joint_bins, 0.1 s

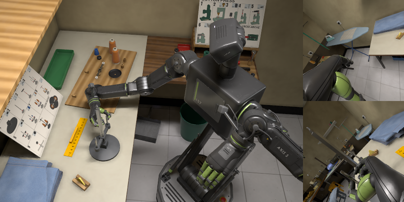R joints 18 32 17 56 110 -103 -7, 421 -330 141, -33 94 -4, 94 33 0, 9, tips 18 30 106, 18 65 108, 6 44 74, -10 40 66, -22 39 59. L joints 124 70 -74 129 98 -100 60, 342 257 447, 0 -1 -100, -100 0 0, 96, tips 15 12 123, 21 -106 124, 4 -106 125, -13 -107 122, -28 -104 102. Torso joints 468. Base. Camera 793 489 1311, -41 -52 -75, -80 60 2

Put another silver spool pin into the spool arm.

127 127 128 128 129 128 128 26 128 128 128 128 128 128 128 128 128 128 128 128 128 128 128 128 128 128 128 128 128 128 255 128 128 128 128 128 128 128 128 128 128 128 128 128 128 128 128 128 128 128
